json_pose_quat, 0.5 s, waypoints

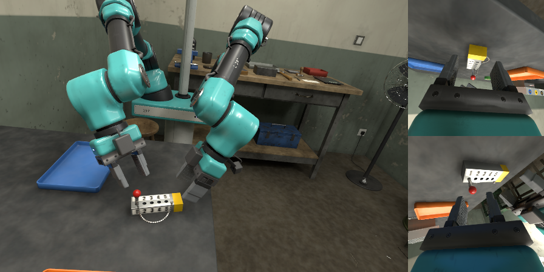R 823 -42 99, 22 46 -86, -69 70 20, 40. L 790 82 61, 14 -48 -86, 96 28 0, 66. Camera 1239 77 424, -89 5 -45, -1 99 13
{"right": {"position": [0.823, -0.042, 0.099], "rotation": [0.189, -0.343, 0.902, 0.182], "gripper": 0.040}, "left": {"position": [0.790, 0.082, 0.061], "rotation": [0.209, 0.579, 0.773, -0.156], "gripper": 0.066}}

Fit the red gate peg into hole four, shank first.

{"right": {"position": [0.826, -0.039, 0.083], "rotation": [0.186, -0.344, 0.902, 0.183]}, "left": {"position": [0.792, 0.076, 0.046], "rotation": [0.211, 0.581, 0.770, -0.160]}}
